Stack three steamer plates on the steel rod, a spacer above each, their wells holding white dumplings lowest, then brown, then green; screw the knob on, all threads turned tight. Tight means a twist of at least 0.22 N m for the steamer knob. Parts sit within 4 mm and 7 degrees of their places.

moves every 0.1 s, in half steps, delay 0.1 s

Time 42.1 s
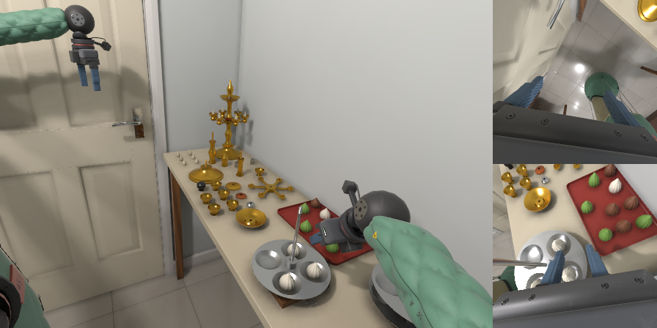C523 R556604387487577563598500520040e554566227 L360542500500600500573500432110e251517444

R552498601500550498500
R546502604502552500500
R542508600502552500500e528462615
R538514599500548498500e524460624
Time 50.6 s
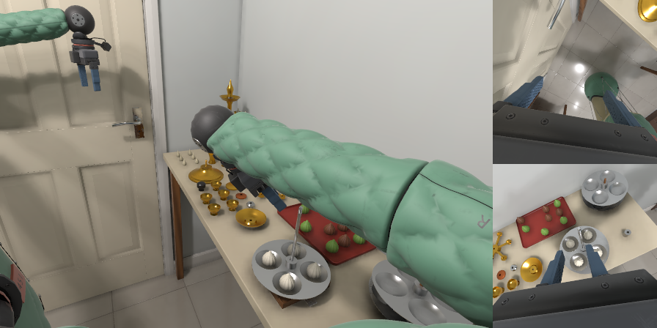C523 R523570374562575523535500406039e554534248 L360542500500600500573500432110e251517443

R533476458503430495500e478592350
R535494457503430495500e471610357
R532508460505432495500e461610371
R532516460506432497500
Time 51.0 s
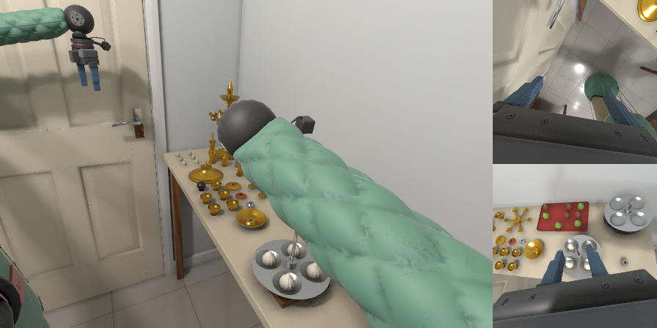C523 R531566365544573553577500436039e547556217 L360542500500600500573500432110e251517444

R529524458504434497500
R531528456504434497500
R529530456506436499500
R529532454506436499500
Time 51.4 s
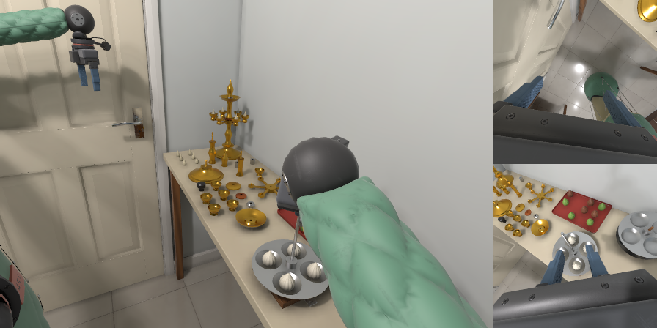C523 R537572356515570570598500480039e536575197 L360542500500600500573500432110e251517444

R523532459506444499500
R519528468504456499500
R517530469502458500500
R521542460502446500500
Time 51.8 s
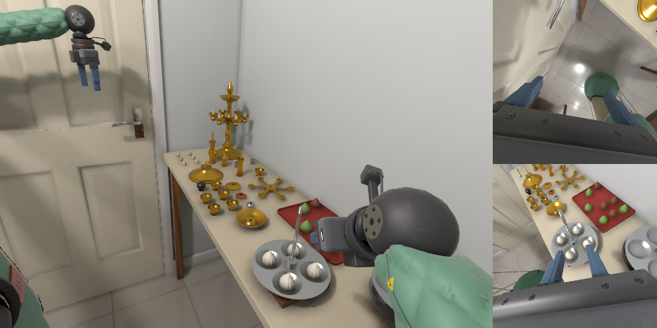C523 R542579348487568573599500517039e530581190 L360542499500600500573500432110e251517444

R528556450504434501500e496512499
R531570446504434501500e505506507
R530584448504438501500e510500512
R520592462502454502500e513496514
